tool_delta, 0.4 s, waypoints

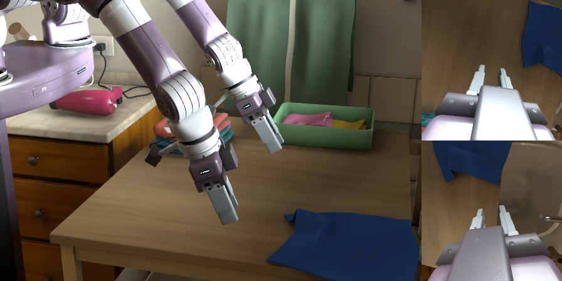R 26 478 961, 34 93 9, -3 11 -99, 35. L 134 465 1251, 49 86 -13, -21 -2 -98, 32. Base. Camera 1383, 0 34 94, 100 1 0

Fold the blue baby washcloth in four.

R529503523497506494500 L509553527490512517502 B500500500
